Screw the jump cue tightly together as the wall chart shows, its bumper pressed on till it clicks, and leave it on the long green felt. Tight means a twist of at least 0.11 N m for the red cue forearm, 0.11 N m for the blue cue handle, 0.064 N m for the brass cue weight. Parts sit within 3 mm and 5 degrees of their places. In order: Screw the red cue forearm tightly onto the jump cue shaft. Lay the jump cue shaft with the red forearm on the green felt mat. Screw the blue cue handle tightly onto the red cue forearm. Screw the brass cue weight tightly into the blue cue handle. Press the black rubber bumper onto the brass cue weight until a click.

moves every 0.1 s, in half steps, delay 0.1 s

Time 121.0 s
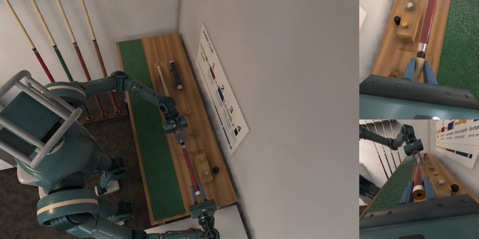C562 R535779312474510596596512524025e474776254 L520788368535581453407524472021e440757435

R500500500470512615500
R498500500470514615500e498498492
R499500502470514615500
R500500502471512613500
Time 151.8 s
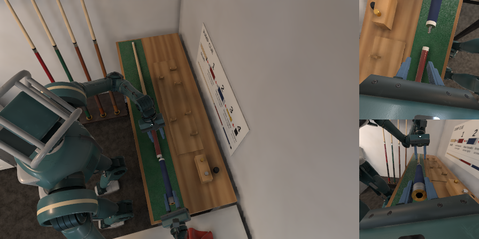C562 R506775303474512596590466528029e448786241 L490780369521589461404511473042e429763439

L495558497487504514500
L500558485494502508500
L503542481
L503524487
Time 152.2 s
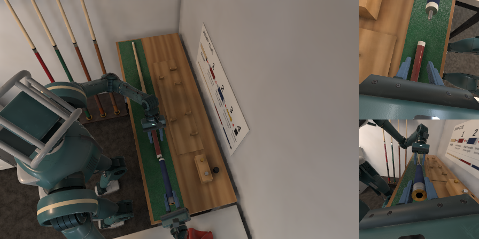C562 R506775302474512596590466528029e448786241 L489792368512587452403500474042e426768437

L500510494
hold
hold
L504514491
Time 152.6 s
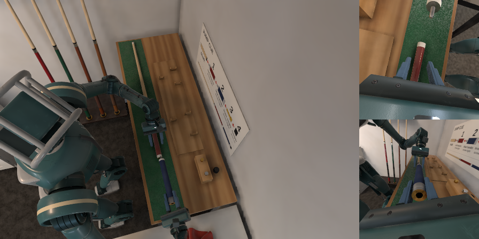C562 R506775302474512596590466528029e448786241 L489794366512587452403500474042e426768437

L506530484
L505536480
L503534481
L504530483
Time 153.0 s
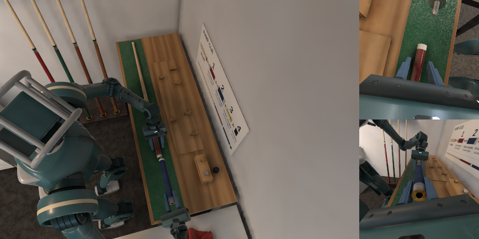C562 R506775303474512596590466528029e448786241 L490801362512587452403500474042e426771433

L505524488500500498500
L502516491
hold
hold
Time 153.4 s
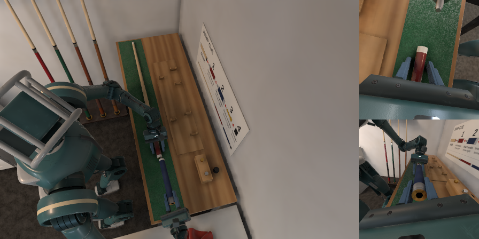C562 R506775303474512596590466528029e448786241 L491804361513587452403501474042e426773432

L500500500500500500460
L500500500500500500460
L500500500500500500460
hold
hold
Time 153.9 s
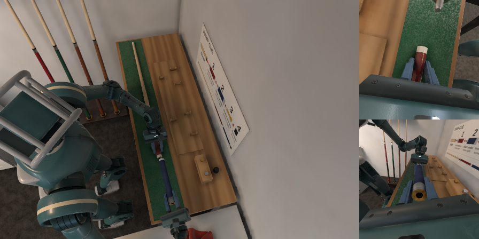C562 R506775302474512596590466528029e448786241 L491804361513587452403500475024e426773432

hold
hold
hold
R498500507 L499484502498500500500e504490507
R495502514 L499468502496500499500e505486511
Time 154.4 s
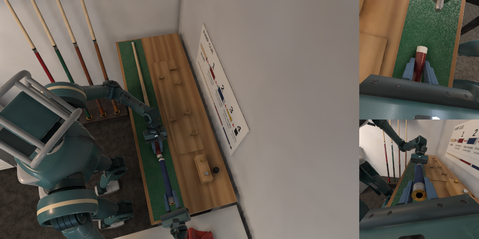C562 R506775303474512596590466528029e448786242 L491803361513587452403500474024e426772433

R494504516 L499454502493500498500
R493504512 L499446502493500498500
R496502507 L499440502491500498500
L499444502493500498500
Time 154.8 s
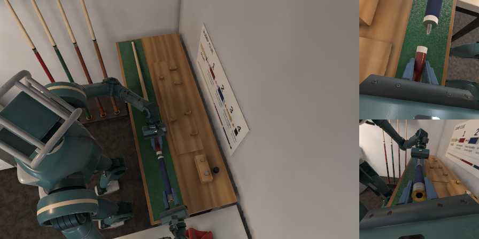C562 R505775306474512596590466528029e447787243 L490792361514584447403500474024e427769435

L498454500494500500500
L498468500496500499500
L500482500
L500494500500500500500
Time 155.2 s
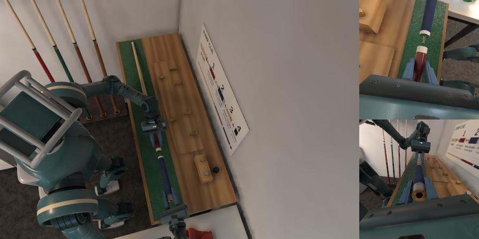C562 R505775306474512596590466528029e447787243 L490784361515581444403501474024e428768436

hold
hold
R497500505502500501500
R496500509504500501500
R496500507504500501500
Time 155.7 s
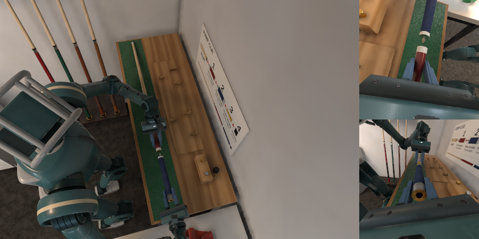C562 R505776306474511596590466528029e446788243 L490784361515581444403500474024e428768436

hold
hold
hold
L500500498
L501498496
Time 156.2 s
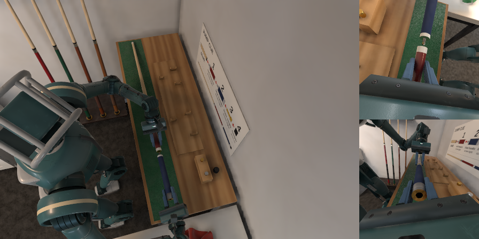C562 R504776307474510596590466528029e446788244 L490784361515581444403500474024e428768436

L500498492
L502498491
L502498491
L502498491
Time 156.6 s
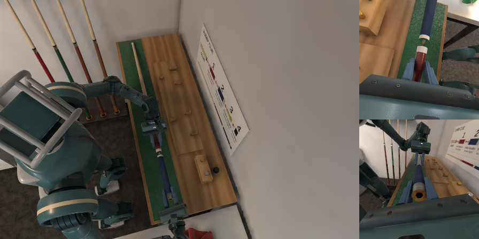C562 R504776307474510596590466528029e446788244 L491784360515581444403500474024e429768435

L502498491
L502498491
L502498491
L502498493
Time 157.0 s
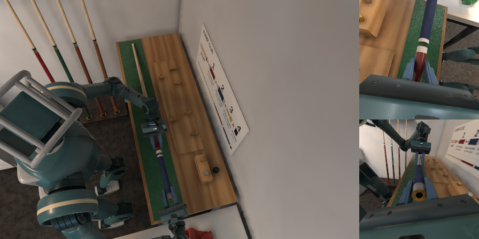C562 R504776307474510596590466528029e446788244 L491784358515581444403500474024e430768433

L501500496
hold
hold
R500500500491506544500
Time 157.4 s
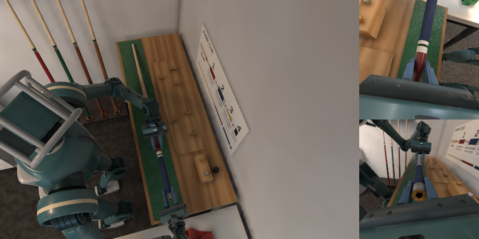C562 R504776307474510596590466528029e446788243 L491784357515581444403500474024e431769433

R500500502477510588500
R500500502473512604500
R500500502474512606500
R500500502474512606500e502486475 L500498498
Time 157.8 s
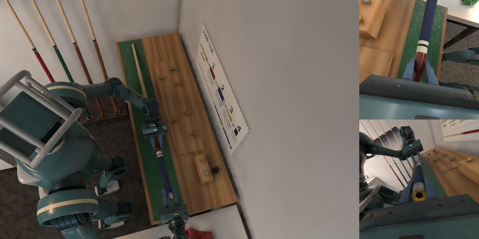C562 R505776307475510596590539520029e446785237 L491784357515581444403500474024e431769433

R500500500472512608500
R500500500472512608500
R499500502474512606500
R499502502472512606500e506478474
